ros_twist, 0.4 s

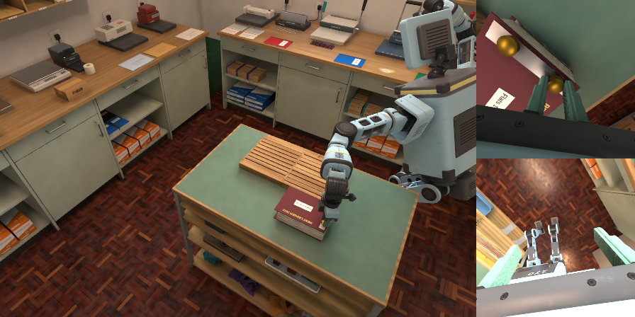R 381 -202 434, 0 0 -100, 0 -100 0, 110. L -85 820 95, 0 1 -100, -83 56 1, 24. Base. Camera -545 1514 1166, 62 -37 -69, -52 -86 0

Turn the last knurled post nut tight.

right_twist: {linear: {x: 0.000, y: 0.000, z: 0.000}, angular: {x: 0.00, y: 0.00, z: 0.00}}
right_gripper: {position: 0.110}
left_twist: {linear: {x: -0.001, y: 0.001, z: 0.000}, angular: {x: -0.03, y: 0.01, z: -2.08}}
left_gripper: {position: 0.016}
cmd_vel: {linear: {x: 0.000, y: 0.000}, angular: {z: 0.000}}
